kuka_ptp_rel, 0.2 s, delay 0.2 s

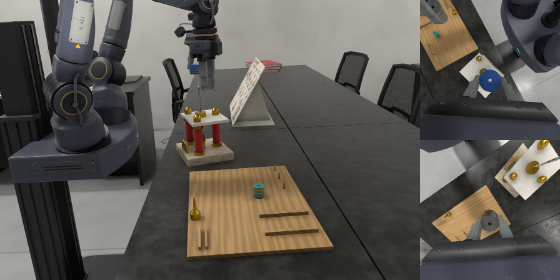R joints -32 24 -10 92 -15 72 53, 443 -101 302, 0 0 -100, 43 90 0, 34. L joints -14 18 -6 93 6 81 68, 400 126 321, -23 -37 -90, -85 53 0, 45. Torso joints 504. Base. Camera 472 -1220 483, -3 95 -31, 100 1 -6

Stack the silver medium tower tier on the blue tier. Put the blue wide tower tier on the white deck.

R: PTP_REL {A1 -0.04, A2 -0.01, A3 0.01, A4 0.01, A5 -0.01, A6 0.01, A7 0.05}
R: GRIP(27.8)
L: PTP_REL {A1 -1.14, A2 1.88, A3 0.57, A4 0.31, A5 0.40, A6 -2.33, A7 1.38}
L: GRIP(38.8)
